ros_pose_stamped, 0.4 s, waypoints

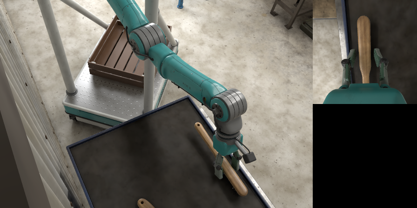R 888 686 987, 32 25 -91, 70 -71 5, 50. Camera 1310 553 1854, -55 -13 -82, -29 96 4
pose: {position: {x: 0.8878, y: 0.6859, z: 0.9873}, orientation: {x: -0.902, y: -0.378, z: -0.201, w: 0.054}}
gripper: {position: 0.0500}

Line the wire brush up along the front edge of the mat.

pose: {position: {x: 0.8826, y: 0.6821, z: 1.0043}, orientation: {x: -0.902, y: -0.378, z: -0.201, w: 0.054}}
gripper: {position: 0.0497}
